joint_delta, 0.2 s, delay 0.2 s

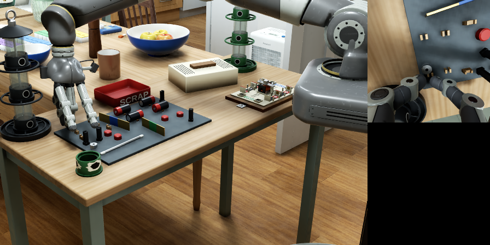R joints 4 71 36 49 -50 81 -148, 776 171 800, -6 16 -99, -82 56 14, 5, tips 0 -17 175, 30 124 158, 0 12 177, -30 125 157. Torso joints 702. Base. Camera -20 1280 1403, 34 -84 -42, -93 -37 1

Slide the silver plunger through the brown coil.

R531474504569508460521503t500500501i500500499m500503501r500499500
